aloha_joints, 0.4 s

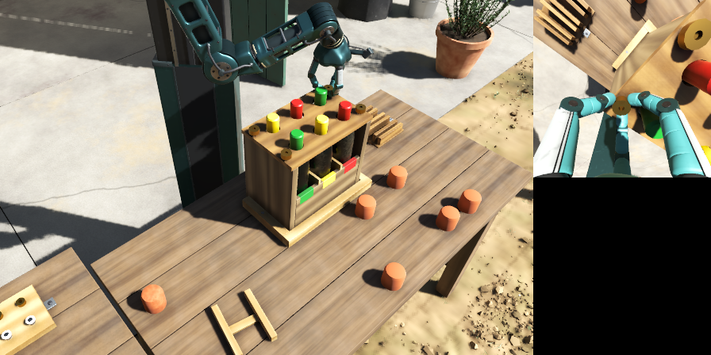R joints -101 13 106 28 -89 141, -50 389 288, 0 0 -100, 84 -54 0, 22, tips 0 -20 151, 15 9 151, -17 10 151. Torso joints 833. Base. Camera 1038 324 1037, -69 -7 -72, -10 100 0
[-1.770, 0.232, 1.842, 0.481, -1.554, 2.460, 0.15, 0.000, -0.020, 0.151, 0.015, 0.009, 0.151, -0.017, 0.010, 0.151, 0.833, 0.000, 0.000, 0.000]

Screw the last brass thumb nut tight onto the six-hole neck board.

[-1.771, 0.227, 1.848, 0.473, -1.543, 2.471, 0.16, 0.000, -0.021, 0.151, 0.016, 0.009, 0.150, -0.018, 0.010, 0.151, 0.833, 0.000, 0.000, 0.000]
